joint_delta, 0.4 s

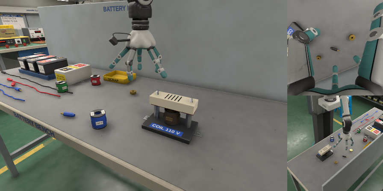R joints 25 43 94 0 42 -29, 582 -240 949, 0 0 -100, 100 8 0, 123, tips 0 -71 147, 113 -37 129, 40 55 147, -40 55 147, -111 -36 131. Torso joints 776. Base. Camera 95 -588 1128, 74 52 -42, 57 -82 -1

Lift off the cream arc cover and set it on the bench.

R594484486498532408472t500512500i499500501m491488500r509488500l498499498 B500500500
